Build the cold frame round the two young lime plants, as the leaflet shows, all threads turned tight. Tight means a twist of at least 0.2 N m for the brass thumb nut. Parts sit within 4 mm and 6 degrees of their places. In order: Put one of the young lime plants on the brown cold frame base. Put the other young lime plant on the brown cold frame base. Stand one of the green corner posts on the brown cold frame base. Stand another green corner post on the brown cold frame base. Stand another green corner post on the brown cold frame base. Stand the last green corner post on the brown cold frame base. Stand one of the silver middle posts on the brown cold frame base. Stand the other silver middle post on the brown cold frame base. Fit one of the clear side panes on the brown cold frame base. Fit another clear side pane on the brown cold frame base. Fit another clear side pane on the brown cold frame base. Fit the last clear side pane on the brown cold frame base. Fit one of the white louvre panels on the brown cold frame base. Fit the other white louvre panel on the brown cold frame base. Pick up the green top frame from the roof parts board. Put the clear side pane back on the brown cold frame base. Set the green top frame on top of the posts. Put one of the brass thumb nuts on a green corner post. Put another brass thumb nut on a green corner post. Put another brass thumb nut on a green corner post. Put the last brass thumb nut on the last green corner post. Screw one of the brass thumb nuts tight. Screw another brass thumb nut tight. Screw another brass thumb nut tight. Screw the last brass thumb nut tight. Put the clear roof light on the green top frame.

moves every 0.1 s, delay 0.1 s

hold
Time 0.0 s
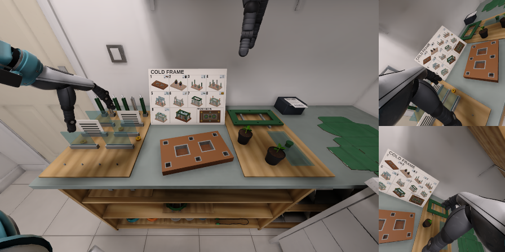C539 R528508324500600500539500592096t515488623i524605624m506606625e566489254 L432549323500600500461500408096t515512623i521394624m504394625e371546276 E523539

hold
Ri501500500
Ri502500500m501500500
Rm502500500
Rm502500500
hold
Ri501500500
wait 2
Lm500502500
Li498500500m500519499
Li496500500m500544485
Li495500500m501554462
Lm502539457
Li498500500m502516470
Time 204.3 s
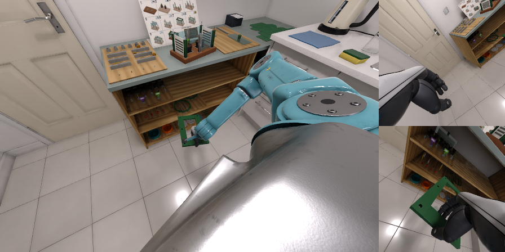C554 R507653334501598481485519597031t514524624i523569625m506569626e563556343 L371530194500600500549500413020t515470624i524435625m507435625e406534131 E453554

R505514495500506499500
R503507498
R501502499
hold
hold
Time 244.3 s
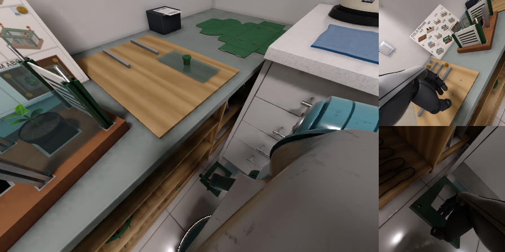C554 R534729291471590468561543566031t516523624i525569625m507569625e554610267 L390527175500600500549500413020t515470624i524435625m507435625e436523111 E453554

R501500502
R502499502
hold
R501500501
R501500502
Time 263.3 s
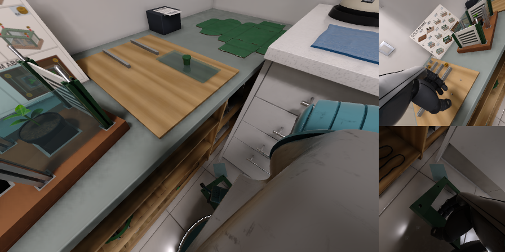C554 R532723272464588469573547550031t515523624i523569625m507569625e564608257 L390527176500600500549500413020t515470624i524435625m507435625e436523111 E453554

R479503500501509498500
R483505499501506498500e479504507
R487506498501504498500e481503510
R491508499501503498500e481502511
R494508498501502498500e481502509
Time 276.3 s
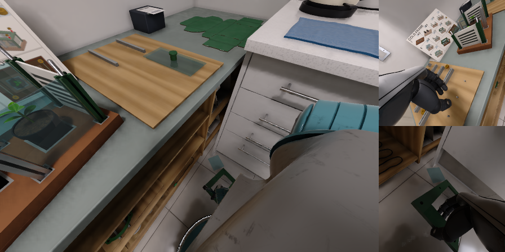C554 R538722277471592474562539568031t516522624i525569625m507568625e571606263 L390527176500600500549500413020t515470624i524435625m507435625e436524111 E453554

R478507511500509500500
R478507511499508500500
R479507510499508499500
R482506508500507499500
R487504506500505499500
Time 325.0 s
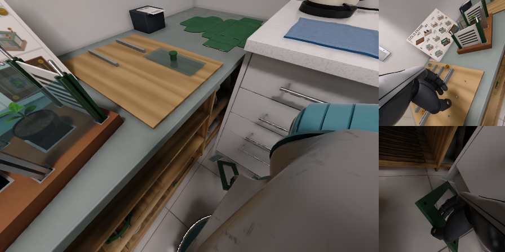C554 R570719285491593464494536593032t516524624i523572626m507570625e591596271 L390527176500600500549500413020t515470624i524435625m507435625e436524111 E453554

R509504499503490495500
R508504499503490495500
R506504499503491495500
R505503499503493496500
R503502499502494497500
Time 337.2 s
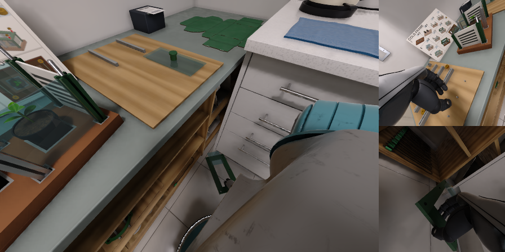C554 R563725287510599503471500596031t514525624i524571625m506571626e569606258 L390527176500600500549500413020t515470624i524435625m507435625e436524111 E453554

Re504500511
hold
R500498500502500500500
R500497498503500499500e501499501
Re501499501
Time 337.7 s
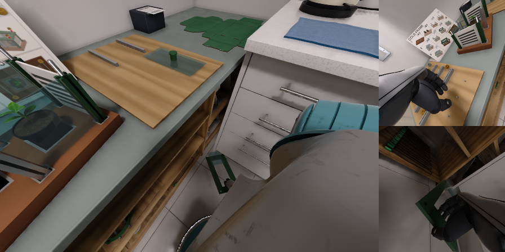C554 R563725286510599504472499596031t514525624i524571625m506571626e571606262 L390527176500600500549500413020t515470624i524435625m507435625e436524111 E453554

hold
Rt505523494i497484496m500486495
hold
hold
hold
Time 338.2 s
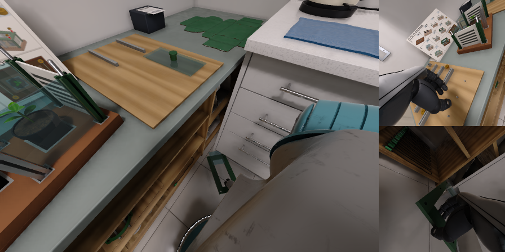C554 R563724286511599505471498596032t516524624i523571626m506570626e571606263 L390527176500600500549500413020t515470624i524435625m507435625e436524111 E453554

Rt502525493i498485496m500488495
hold
hold
R499499499501499500500
R499498497501497500500
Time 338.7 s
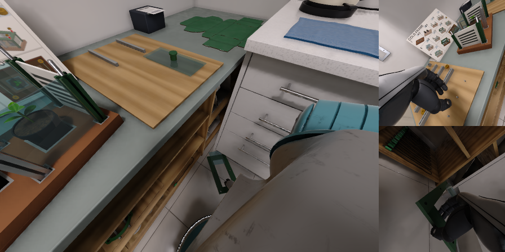C554 R563724286511599505471498596032t516524624i523571626m506570626e571606263 L390527176500600500549500413020t515470624i524435625m507435625e436524111 E453554

R498498495502495499500
R498497494502494499500
R496497493502493498500
R497496492502492498500
R496495492503491498500
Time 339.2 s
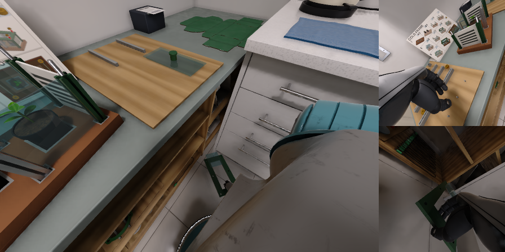C554 R562723283513599508461498592032t515524624i523571626m506570626e572606261 L390527176500600500549500413020t515470624i524435625m507435625e436524111 E453554

R498494493503492498500
R498494495502494499500
R498493497502495499500
R499490498503496499500
R500486499504498500500
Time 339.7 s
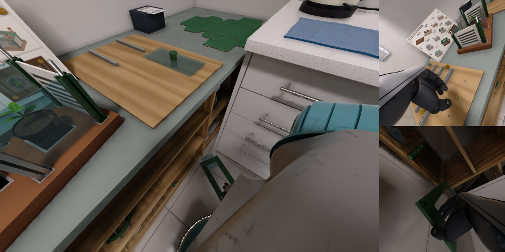C554 R561721281515598512450497587032t515524624i523571626m506570626e576604260 L390527176500600500549500413020t515470624i524435625m507435625e436524111 E453554

R500479499504499500500
R500473499505499500500
R500468500505498500500t502525493i499486496
R500466500505499501500
R500466500504499501500
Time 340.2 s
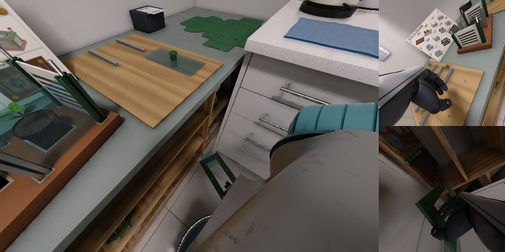C554 R561708280515597519448492585032t515524624i523571625m506570626e589596255 L390527176500600500549500413020t515470624i524435625m507435625e436524111 E453554

R500466499503499501500
R499464500503500501500e524476498
R498462500503500502500e522476498
R497460501e521475496
R495461501502500501500e518476495
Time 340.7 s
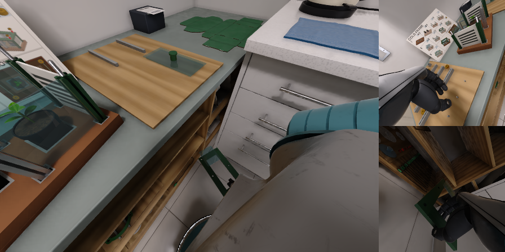C554 R560689280514597522447488584031t513524624i523570625m507570626e602584252 L390527176500600500549500413020t515470624i524435625m507435625e436524111 E453554

R493468501
R491476502502500501500t505524493
R485487503
R478495504
R468499506
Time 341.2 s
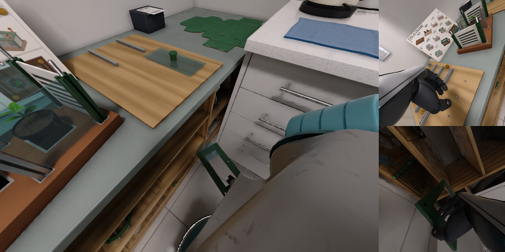C554 R555676281514596523448487584032t514524624i523570625m507570626e608576250 L390527176500600500549500413020t515470624i524435625m507435625e436524111 E453554

R460499507
R453498509
R451498509
R452499509
R455499508
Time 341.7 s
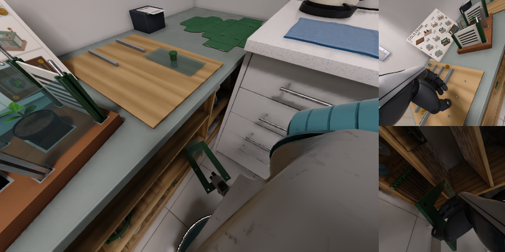C554 R532676286514596523448487584032t514524624i523570625m507570626e598586247 L390527176500600500549500413020t515470624i524435625m507435625e436524111 E453554

R459499508
R461500507501501501500e474521509
R462501507501502501500t505525493e474522519
R463502508501502501500e473522524
R466503507501502501500e473520525
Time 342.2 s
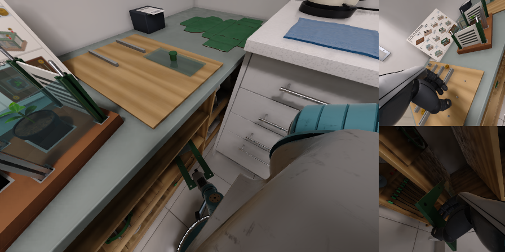C554 R511677290514596523449487585032t514524624i523570625m507570626e583598250 L390527176500600500549500413020t515470624i524435625m507435625e436524111 E453554

R469504506500502501500e474516524
R476504505500502500500e478512520
R484504504
R491506502
R495507500501500502500
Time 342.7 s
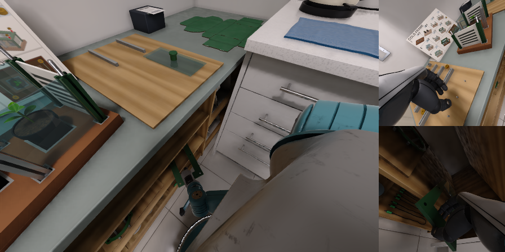C554 R499679292515596523452487587032t515524624i523570625m507570626e571606260 L390527176500600500549500413020t515470624i524435625m507435625e436524111 E453554

R498508500
R499509500500500502500
R499508500
R499506500
R500503500
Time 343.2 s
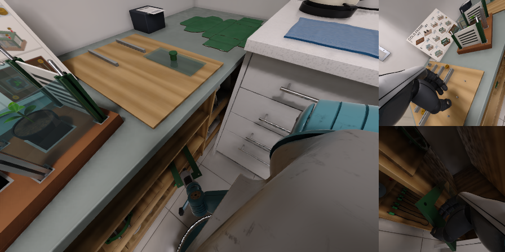C554 R497684293513597522452487587032t515524624i523570625m507570626e569607261 L390527176500600500549500413020t515470624i524435625m507435625e436524111 E453554

hold
hold
R500501500501500501500
R500502500
R500503500502500501500
R500502499
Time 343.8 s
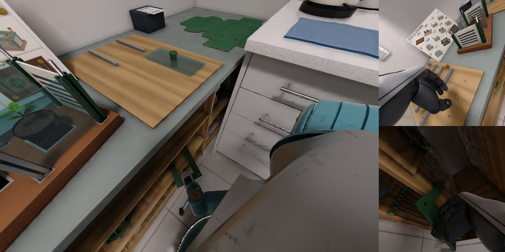C554 R497685293512597522452486587032t515524624i523570625m507570626e568607261 L390527176500600500549500413020t515470624i524435625m507435625e436524111 E453554

R500501499
hold
hold
R500501500500500500500t504519495i499489497m499490496
Rt501506499i500496499m500496499
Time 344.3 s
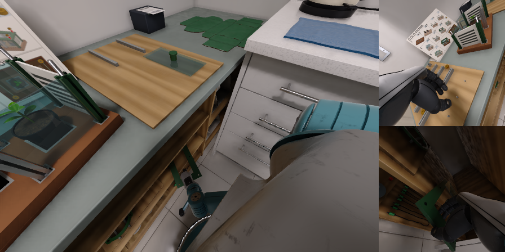C554 R497686292512596523452485587032t515524624i523570625m507570625e568607261 L390527176500600500549500413020t515470624i524435625m507435625e436524111 E453554

Rt500499500i500501500m500501500
Rt500499500i500501500m500502500
Rt500499500i500502500m500502500
Rt500498500i500502500m500502500
Rt500495500i500506500m500505500
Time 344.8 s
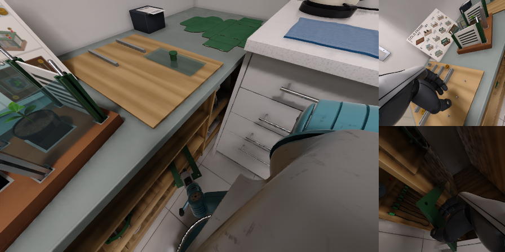C554 R497686292512597523452485587036t515521624i524573625m506572626e568607261 L390527176500600500549500413020t515470624i524435625m507435625e436524111 E453554

Rt500493500i500507500m500507500
Ri500504500
hold
hold
hold
R500500501499500500500
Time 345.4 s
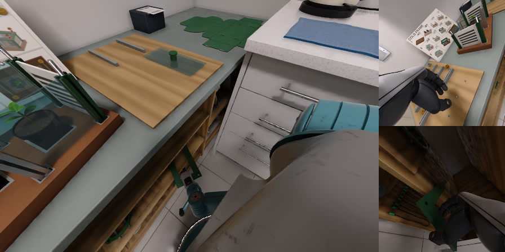C554 R497686292512596523452485587050t515514624i524579625m506580626e568607261 L390527176500600500549500413020t515470624i524435625m507435625e436524111 E453554

R501500501497501501500
R501500502493501502500
R502500502489501503500
R502499504487502504500
R502499504487502504500
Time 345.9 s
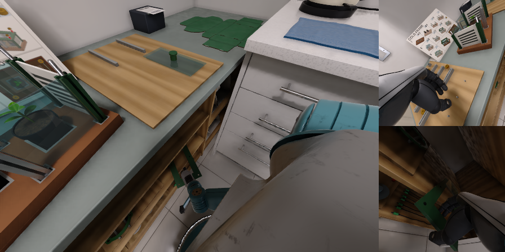C554 R498686293510599514454492588050t515514624i524579625m506580626e570606262 L390527176500600500549500413020t515470624i524435625m507435625e436524111 E453554

R501500503487502504500
R501500502490502503500
R501500502493501502500
R500500501496500501500
hold
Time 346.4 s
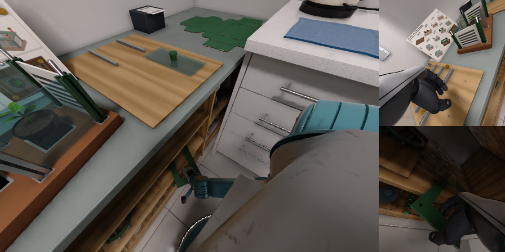C554 R498686293504600494457507590050t515514624i524579625m506580626e574605267 L390527176500600500549500413020t515470624i524435625m507435625e436524111 E453554

hold
hold
R500499500500501500500
R500499499t500504500i500497500m500497500
R500500499500501500500t500507500i500495500m500494500
Ri500495500
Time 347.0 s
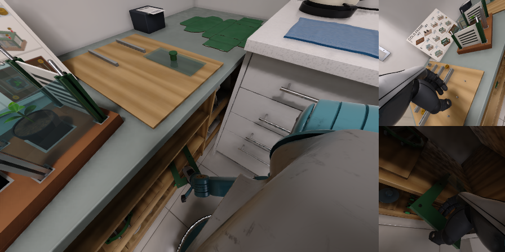C554 R498686293503600493457508590049t515515624i524578625m506579626e574605268 L390527176500600500549500413020t515470624i524435625m507435625e436524111 E453554

Rt500505500i500495500m500494500
Rt500504500i500495500m500494500
Rt500504500i500495500m500494500
Rt500501500i500499500m500499499
Rt501511498i499495499m500495498
Rt502522494i499490497m500490496
Rt503528491i499487496m499486495
hold
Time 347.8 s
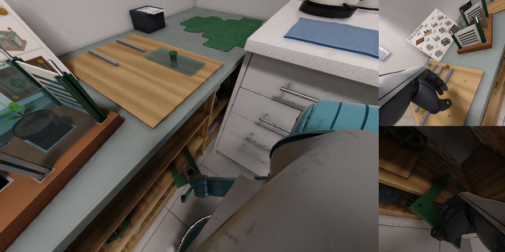C554 R498686293503600493458508590031t515524624i524570625m506570625e574605267 L390527176500600500549500413020t515470624i524435625m507435625e436524111 E453554

Rt502528491i498485497m499485495
hold
Ri498485496
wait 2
R500496500501500501500
R500493499503500501500
R501491499504500502500
R501490499504500502500
R500490500504500502500
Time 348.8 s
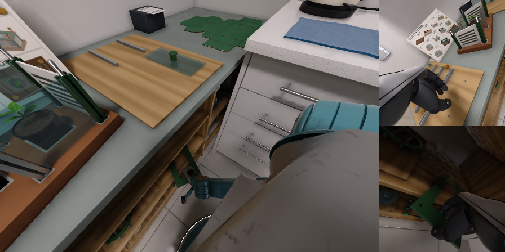C554 R498684293502600495458505590031t515524624i523570625m506570626e575605266 L390527176500600500549500413020t515470624i524435625m507435625e436524111 E453554

R499489500504500502500
R500492499503500501500
R500495500503500501500
R500498500
hold
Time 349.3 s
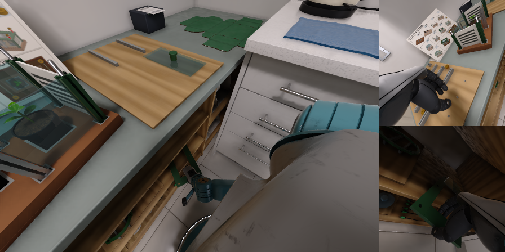C554 R498680293500600501458499591031t514524624i523570625m506571626e577604265 L390527176500600500549500413020t515470624i524435625m507435625e436524111 E453554

hold
R501498499502500502500
R502498498504500503500
R503498497504500503500
R503498497504500503500
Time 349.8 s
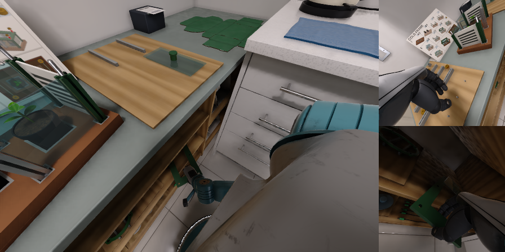C554 R499679293498600503458496591031t514524624i523570625m506571626e578603264 L390527176500600500549500413020t515470624i524435625m507435625e436524111 E453554

R502498499
hold
hold
hold
B499500500
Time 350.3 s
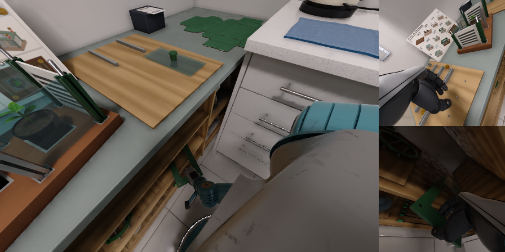C554 R499679292495600506458493590031t514524624i523570625m506571626e579603263 L390527176500600500549500413020t515470624i524435625m507435625e436524111 E453554

B493500500
B480499500
R500498500501500501500 B466499500
Rt504527491 B454499500
B445499500
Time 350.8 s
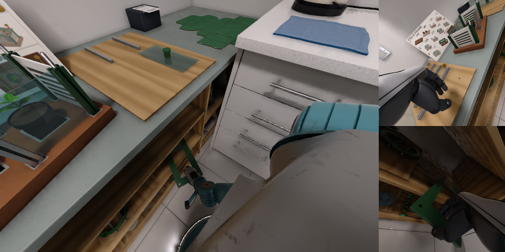C554 R499679292495600506458493590031t514524624i523570625m506571626e577603264 L390527176500600500549500413020t515470624i524435625m507435625e434523113 E453554

B440498499
B440498499
R500500500 B443498500
R500500500 B449499500
B458499500
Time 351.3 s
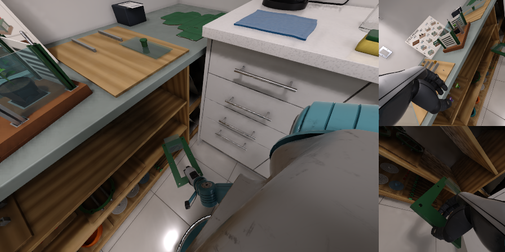C554 R499679292495600506458493590031t515525624i523570625m506571626e577603265 L390527176500600500549500413020t515470624i524435625m507435625e434524113 E453554

B470499499
B485500500
B493503502
B489509508
B477518515
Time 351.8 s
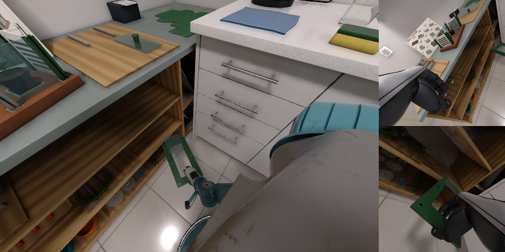C554 R499679292495600506458493590031t515525624i523571625m506571626e579603262 L390527176499600500549500413020t515470624i524435625m507435625e436524111 E453554

B465527522
B457532527
B455533528
B459531526
Rt503526492m500484494 B467526521
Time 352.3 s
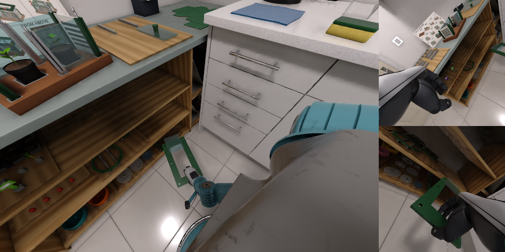C554 R499679292495600506458492590031t515525624i523571625m506571626e580603265 L390527176500600500549500413020t515470624i524435625m507435625e435524116 E453554

B478517514
B490507506
hold
hold
hold
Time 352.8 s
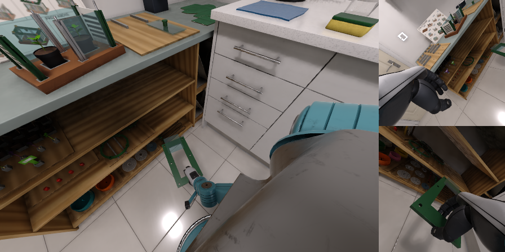C554 R499679292495600506458493590031t515525624i524571625m507571626e579603262 L390527176500600500549500413020t515470624i524435625m507435625e436524111 E453554

hold
hold
R504500501
R509502503
R515504506
R521506509501499500500
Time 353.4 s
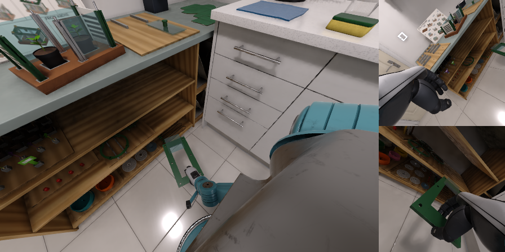C554 R501679293495600506458493590031t515525624i524571625m507571626e581602263 L390527176500600500549500413020t515470624i524435625m507435625e436524111 E453554

R527507511
R531509512501499500500
R533510513501498500500
R534510514501498500500
R532509514501498501500
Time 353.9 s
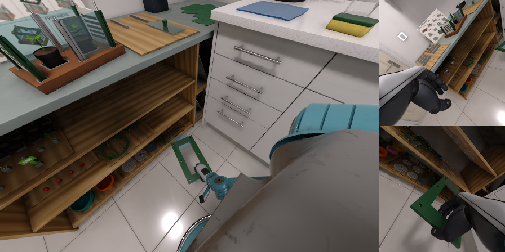C554 R515684298496600506456493589031t516525624i524571625m507571626e589597268 L390527176500600500549500413020t515470624i524435625m507435625e436524111 E453554

R530510512501498500500
R526509511501497500500
R522508509501496500500
R517507508501495500500
R513507507501493500500t502526492m498483493
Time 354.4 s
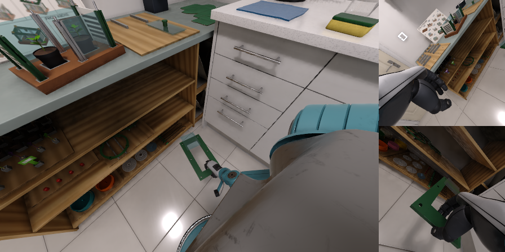C554 R529688304496600506452493587031t516525624i524571625m507570626e596592273 L390527176500600500549500413020t515470624i524435625m507435625e436524111 E453554

R511507507501489501500
R510506507501486501500e504495508
R509505506501483501500e504495508
R507505504501481500500e503497506
R505504504501481500500e502498505
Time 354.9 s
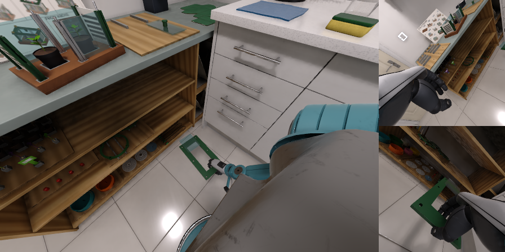C554 R536692308494600505436492577031t516524624i523571625m506570626e598589278 L390527176500600500549500413020t515470624i524435625m507435625e436524111 E453554

R503502503501482501500e501497507
R501499502500483501500
R498497500500482500500
R496495500501481500500
R495494500501481501500
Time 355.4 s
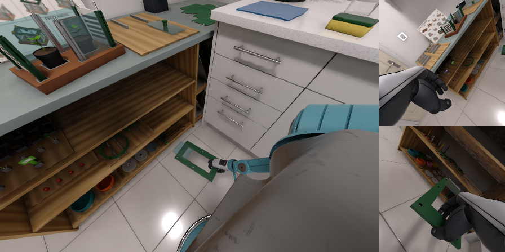C554 R538694309493600503415492551031t516524624i523571625m505570626e598587286 L390527176500600500549500413020t515470624i524435625m507435625e436524111 E453554

R495492501500482501500
R495491500500483501500t501526492i499485496m500484493
R494490500500484501500
R493489500500486501500
R492486500500488501500
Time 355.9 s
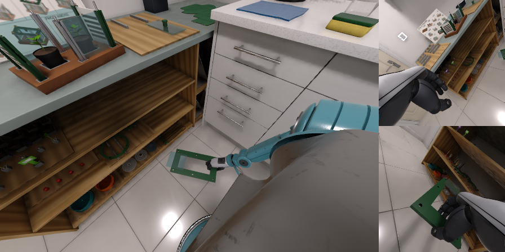C554 R535691309493600501402493518031t515524624i524570625m506570626e595581304 L390527176500600500549500413020t515470624i524435625m507435625e436524111 E453554

R491482498500489501500
R488476498500490501500
R485471498500491501500
R483467498500491501500
R483465497499491501500
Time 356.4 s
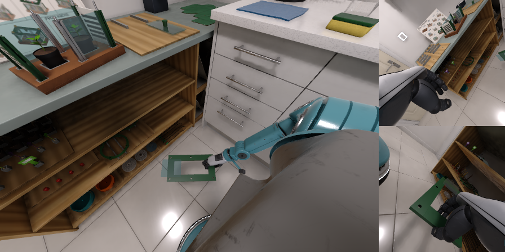C554 R531682309493600500400493500031t514524624i524570625m506570626e595573312 L390527176500600500549500413020t515470624i524435625m507435625e436524111 E453554

R483464497499492501500
R483465497500493501500
R485468496500495501500
R487472496500496501500
R490479497499497501500
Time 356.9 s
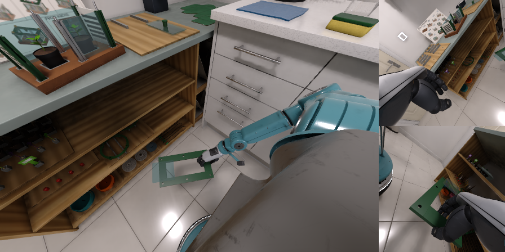C554 R521663308494600499401494485031t514524624i524570625m506570626e597564316 L390527176500600500549500413020t515470624i524435625m507435625e436524111 E453554

R493487498499498501500
R497493499
R499497499500499502500
hold
hold
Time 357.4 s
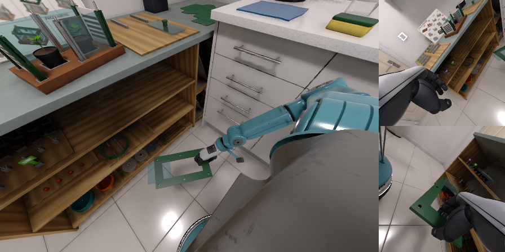C554 R519657307493600498402493481031t514524624i524570625m506570626e597562318 L390527176500600500549500413020t515470624i524435625m507435625e436524111 E453554

R500499500499500501500
hold
hold
hold
R500498499 L500498500
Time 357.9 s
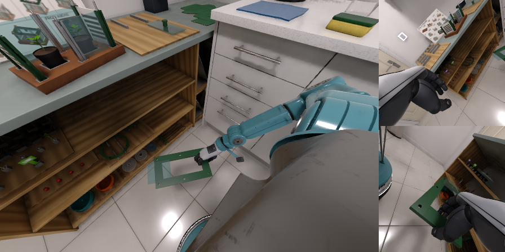C554 R518657307493600498402493481031t514524624i524570625m506570626e597561319 L390527176500600500549500413020t515470624i524435625m507435625e436524111 E453554

R499493499t504526492e501495499 L501494499e504492498
R499487499e501489499 L502488499e506484496
R499481499500500502500e501483499 L502481498501500501500e505478495
R500476500e502478499 L501477499e502476496
R499473500e502476499 L500474499e499475497
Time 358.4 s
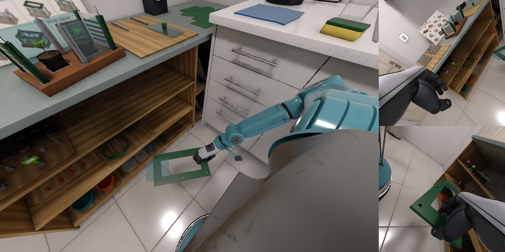C554 R516656309492600498402492481031t515524624i524570625m506570626e595561320 L389527177499600500549501413020t515470624i524435625m507435625e435522112 E453554

R500474499e502477499 L500475499e498475498
R500477499e502479498 L500478500e499478498
R500480499e501481498 L501481500e499480497
R499479499e501480497 L500480500e499479497
R499477499e501479497 L500479499e499477497
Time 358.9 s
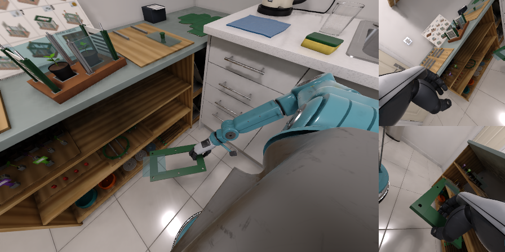C554 R512655314492600498402492481031t515524624i524570625m506570626e592561323 L384526181499600501549501413020t515470624i524435625m507435625e430521115 E453554

R500477499e502479497 L500478500e499477497
R500477499e502480497 L500478501e498478498
R500479499e502481496 L500480500e498480498
R499478499e502480496 L500479500e498479498
R500476499e502479496 L500477500e497478499
